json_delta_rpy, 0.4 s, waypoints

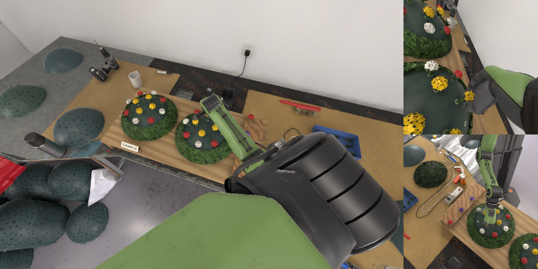R 529 -352 245, -7 -21 -98, 97 -24 -2, 23, tips 15 28 124, 24 65 126, 6 67 126, -10 40 64. Head -33 60. Camera 106 -37 939, 42 -27 -87, -54 -84 0

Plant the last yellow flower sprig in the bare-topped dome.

{"arm": {"position": {"x": -0.9, "y": 0.1, "z": -2.0}, "rotation": {"roll": 0.0, "pitch": 0.0, "yaw": -0.5}, "grip": 0.21, "thumb": {"thumb_x": -0.7, "thumb_y": 1.5, "thumb_z": 0.3}, "index": {"index_x": -0.1, "index_y": -1.1, "index_z": -0.2}, "middle": {"middle_x": 0.0, "middle_y": -1.2, "middle_z": -0.3}, "ring": {"ring_x": 0.0, "ring_y": 0.0, "ring_z": 0.4}}, "head": {"pan": 0.1, "tilt": 0.0}}
